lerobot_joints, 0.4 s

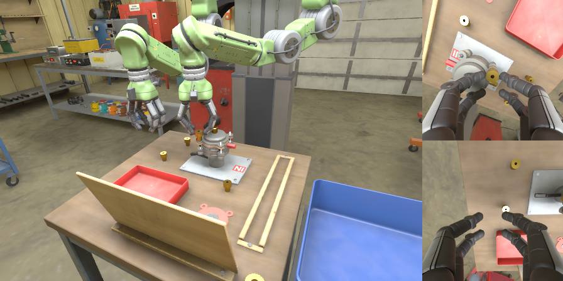R joints 3 -12 45 86 106 163 13, 452 -216 946, 0 0 -100, 0 100 0, 32, tips 18 -24 146, 18 24 147, -18 24 146, -18 -24 146. L joints -34 -15 73 49 129 136 -81, 430 -39 956, 0 0 -100, 44 -90 0, 24, tips 18 20 146, 18 -20 146, -18 -20 147, -18 20 147. Torso joints 788. Base. Camera 975 296 1251, -78 -42 -47, -45 89 -5
{"right_j1.pos": 2.8, "right_j2.pos": -12.5, "right_j3.pos": 44.6, "right_j4.pos": 85.9, "right_j5.pos": 106.3, "right_j6.pos": 163.3, "right_j7.pos": 13.3, "right_grip.pos": 25, "right_thumb_x.pos": 18.1, "right_thumb_y.pos": -23.8, "right_thumb_z.pos": 146.2, "right_index_x.pos": 18.4, "right_index_y.pos": 24.3, "right_index_z.pos": 146.6, "right_middle_x.pos": -18.4, "right_middle_y.pos": 24.1, "right_middle_z.pos": 146.4, "right_ring_x.pos": -18.4, "right_ring_y.pos": -23.8, "right_ring_z.pos": 146.5, "left_j1.pos": -34.1, "left_j2.pos": -15.1, "left_j3.pos": 73.4, "left_j4.pos": 48.5, "left_j5.pos": 129.1, "left_j6.pos": 135.8, "left_j7.pos": -80.6, "left_grip.pos": 19, "left_thumb_x.pos": 17.9, "left_thumb_y.pos": 19.9, "left_thumb_z.pos": 146.2, "left_index_x.pos": 18.4, "left_index_y.pos": -20.3, "left_index_z.pos": 146.4, "left_middle_x.pos": -18.4, "left_middle_y.pos": -20.2, "left_middle_z.pos": 146.6, "left_ring_x.pos": -18.4, "left_ring_y.pos": 20.0, "left_ring_z.pos": 146.8, "t1.pos": 787.9, "forward.pos": 0.0, "left.pos": 0.0, "turn_left.pos": 0.0}

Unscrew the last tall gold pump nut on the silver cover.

{"right_j1.pos": 2.8, "right_j2.pos": -12.5, "right_j3.pos": 44.6, "right_j4.pos": 85.9, "right_j5.pos": 106.3, "right_j6.pos": 163.3, "right_j7.pos": 13.3, "right_grip.pos": 26, "right_thumb_x.pos": 18.1, "right_thumb_y.pos": -23.8, "right_thumb_z.pos": 146.2, "right_index_x.pos": 18.4, "right_index_y.pos": 25.0, "right_index_z.pos": 146.3, "right_middle_x.pos": -18.4, "right_middle_y.pos": 24.2, "right_middle_z.pos": 146.4, "right_ring_x.pos": -18.4, "right_ring_y.pos": -24.0, "right_ring_z.pos": 146.5, "left_j1.pos": -34.0, "left_j2.pos": -16.1, "left_j3.pos": 74.6, "left_j4.pos": 48.0, "left_j5.pos": 129.2, "left_j6.pos": 135.5, "left_j7.pos": -86.2, "left_grip.pos": 19, "left_thumb_x.pos": 17.9, "left_thumb_y.pos": 19.9, "left_thumb_z.pos": 146.2, "left_index_x.pos": 18.4, "left_index_y.pos": -20.1, "left_index_z.pos": 146.3, "left_middle_x.pos": -18.4, "left_middle_y.pos": -20.5, "left_middle_z.pos": 146.7, "left_ring_x.pos": -18.4, "left_ring_y.pos": 20.0, "left_ring_z.pos": 146.8, "t1.pos": 787.9, "forward.pos": 0.0, "left.pos": 0.0, "turn_left.pos": 0.0}
